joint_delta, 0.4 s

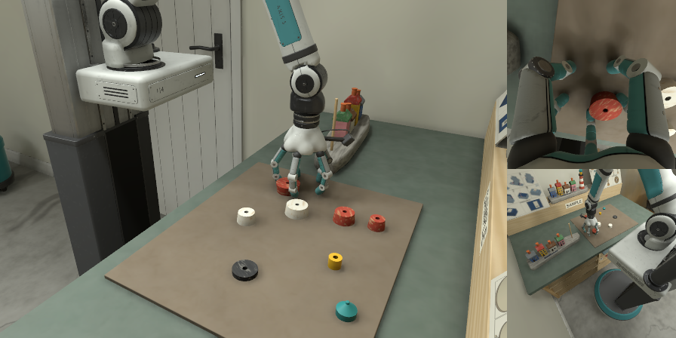R joints -3 38 118 0 24 132, 512 25 843, 0 0 -100, -63 -77 0, 87, tips 0 -50 147, 47 -16 147, 32 41 147, -32 41 147, -47 -15 147. Torso joints 729. Base. Camera 742 -789 1292, -36 82 -44, 91 41 1

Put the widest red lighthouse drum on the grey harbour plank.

R500486505502508498485t500500500i500500500m494499500r505499500l499500500 B500500500
